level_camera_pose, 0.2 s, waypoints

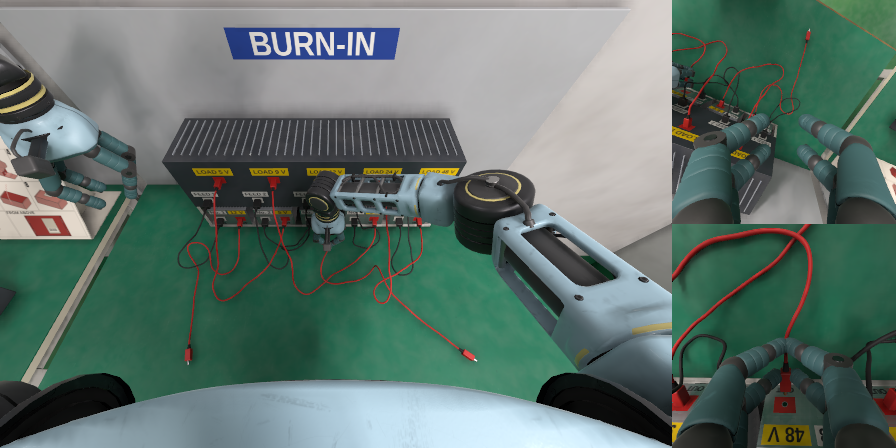R -17 634 368, 2 100 7, -100 2 -1, 0, tips 19 -2 130, 19 6 131, -19 12 131, -19 -9 130. L -348 302 265, 0 100 0, -91 0 -42, 28, tips 18 22 131, 19 -22 131, -19 -22 131, -19 22 131. Base. Head 0 57. Camera 685, 0 84 55, 100 0 0
R496658342502600507400502499000t500500500i500500500m500500500r500500500 L413576316500600500409500458028t500500500i500500500m500500500r500500500 B500500500 E500500

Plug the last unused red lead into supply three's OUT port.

Rt500538464i500451436m500449441r500548440 L413576316500600500409500458029
